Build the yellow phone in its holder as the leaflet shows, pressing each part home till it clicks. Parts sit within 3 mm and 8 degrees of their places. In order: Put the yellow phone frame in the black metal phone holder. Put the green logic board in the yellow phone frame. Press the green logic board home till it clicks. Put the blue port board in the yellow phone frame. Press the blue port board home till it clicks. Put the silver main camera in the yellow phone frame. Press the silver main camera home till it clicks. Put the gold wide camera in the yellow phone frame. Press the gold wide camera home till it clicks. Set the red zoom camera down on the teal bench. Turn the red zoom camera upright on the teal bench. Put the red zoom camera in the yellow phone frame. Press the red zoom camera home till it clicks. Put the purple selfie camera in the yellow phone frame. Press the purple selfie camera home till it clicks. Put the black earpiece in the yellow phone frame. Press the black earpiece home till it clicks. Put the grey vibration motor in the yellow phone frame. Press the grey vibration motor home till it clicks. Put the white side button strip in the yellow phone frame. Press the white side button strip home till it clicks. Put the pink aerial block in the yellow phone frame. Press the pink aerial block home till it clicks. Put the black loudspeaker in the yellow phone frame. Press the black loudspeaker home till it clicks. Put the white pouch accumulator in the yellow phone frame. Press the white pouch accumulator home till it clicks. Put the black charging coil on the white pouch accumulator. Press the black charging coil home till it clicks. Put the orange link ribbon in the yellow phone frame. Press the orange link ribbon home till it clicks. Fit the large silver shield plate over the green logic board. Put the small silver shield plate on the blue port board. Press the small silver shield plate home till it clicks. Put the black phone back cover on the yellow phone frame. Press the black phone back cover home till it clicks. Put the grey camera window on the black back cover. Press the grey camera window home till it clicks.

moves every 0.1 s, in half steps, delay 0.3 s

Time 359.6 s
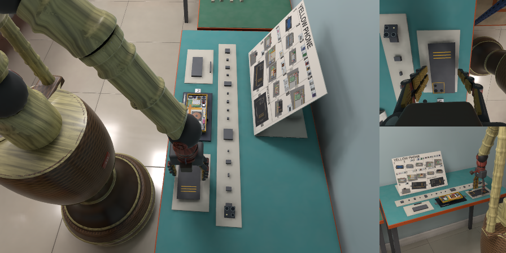C560 R496697322501600500400501504084e438542336

hold
hold
R500496500
hold
R498498501
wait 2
R497504499
R497512499
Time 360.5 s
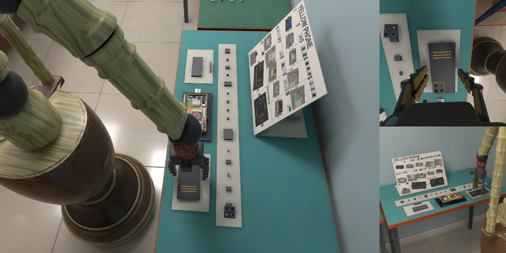C560 R496698323501600500400501504084e438542336

R497514499
R499508498500500500485
R497502499
hold
hold
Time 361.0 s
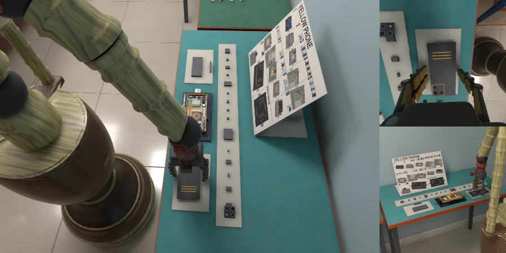C560 R496701323501600500400501504084e440544335

hold
hold
hold
hold
R500494500500500500493
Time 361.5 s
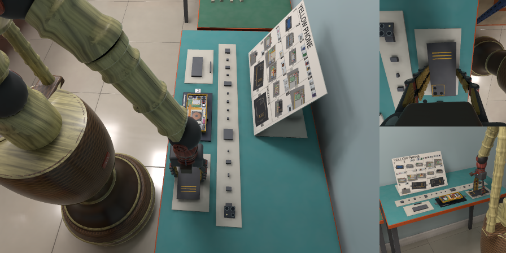C560 R496701323501600500400501504074e440544335

R499478503500500500504
R499460511
R503446541498500501500
R507444576
R510462604498502501500
R512482618498502501500
R514494622
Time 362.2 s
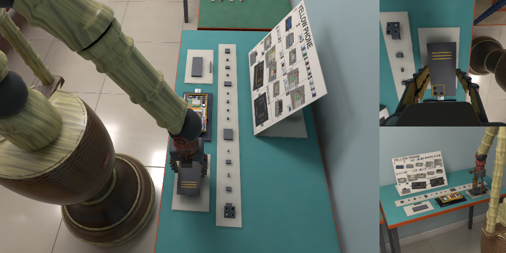C560 R496692329501600499400501504074e434538342

R515496621500502500500
R513498620500502500500
R511500614500502500500
R510504600
R507508582500500500500
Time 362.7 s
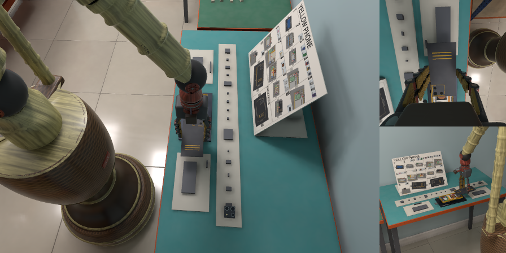C560 R500689361500600495400500506074e435538359

R504510556
R502510531
R501510510
R498508501502502499500
R497504499
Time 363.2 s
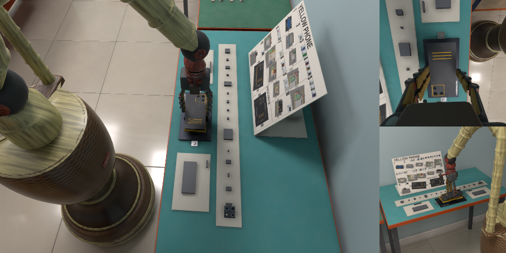C560 R502691383500600494400500506074e438542369

R497500499
hold
R497498499
hold
hold
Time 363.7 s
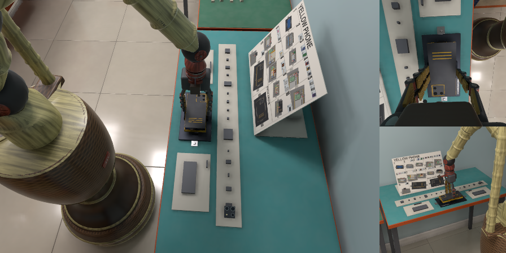C560 R502693384500600495400500507074e439543369

hold
R497498499508500497500
R497500499514500497500
R499502496516500497500
R501502496512500498500
hold
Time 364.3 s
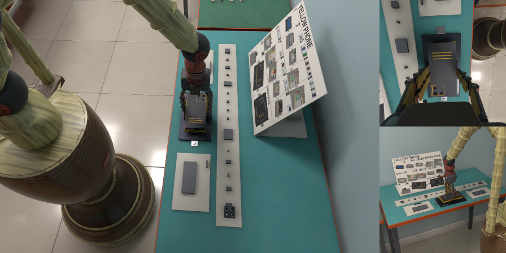C560 R502694384500600496400501507074e439543369

R497498499502500499514
R496498499500500500505
hold
hold
hold
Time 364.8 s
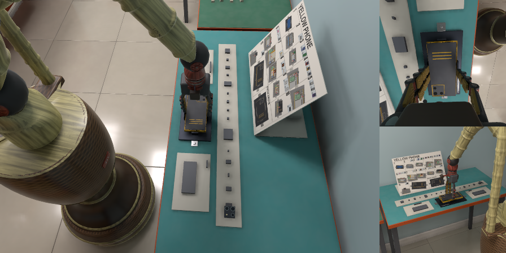C560 R503694384502600505400501507074e439543366

hold
hold
R499494498
R501492497
R520492497497500499500
R540494495494500500500
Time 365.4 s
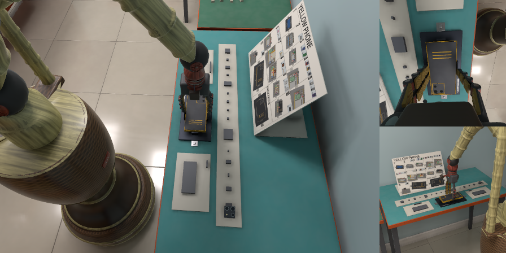C560 R502695384501600505400501507079e439543366

R551498495492500503500
R549498496494500502500
R528498497
R508500497
R497504497499500498500
